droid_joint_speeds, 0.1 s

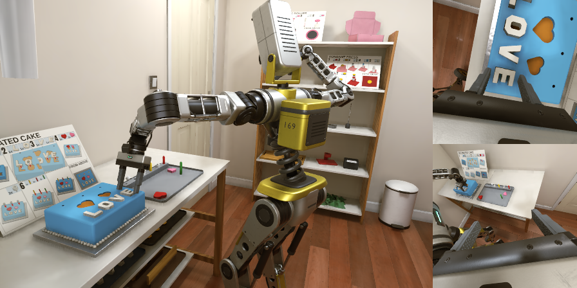R joints 96 93 -45 117 -43 85 -13, 303 -279 486, 40 67 -62, 83 -55 -5, 110. L joints 35 96 -58 113 -110 84 140, 271 523 107, -17 34 -92, 89 45 0, 59. Torso joints 421. Base. Camera -621 931 527, 71 -65 -26, -67 -74 4

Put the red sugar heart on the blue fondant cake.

[0.00, -0.02, 0.00, -0.01, -0.01, 0.00, 0.01, 0.00, 0.11, -0.24, 0.22, 0.13, 0.05, 0.48, 0.35, 0.46, 0.000, 0.000, 0.000, 0.00]
